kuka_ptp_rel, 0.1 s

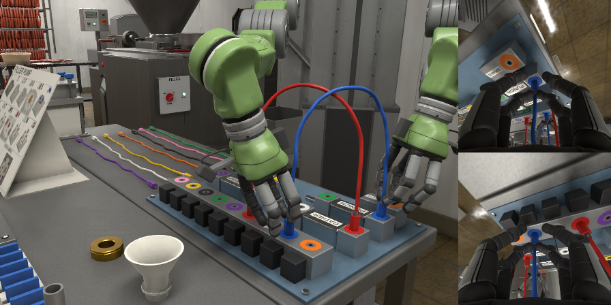R joints 1 28 30 31 154 124 -78, 580 -131 80, -18 29 -94, -82 -57 -3, 23, tips 18 -20 146, 18 20 146, -18 9 146, -18 -10 147. L joints -11 -13 30 93 155 121 -7, 453 57 81, 14 -31 -94, 94 34 3, 22, tips 18 19 147, 18 -19 146, -18 -8 146, -18 11 147. Torso joints 827. Base. Camera 1145 -71 355, -93 -23 -29, -24 97 0

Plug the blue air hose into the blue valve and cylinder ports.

R: PTP_REL {A1 -0.02, A2 -0.42, A3 0.96, A4 0.23, A5 -0.62, A6 1.08, A7 -0.42}
R: GRIP(22.9)
L: PTP_REL {A1 -0.02, A2 -0.20, A3 0.05, A4 0.22, A5 -0.02, A6 0.02, A7 0.00}
L: GRIP(22.2)
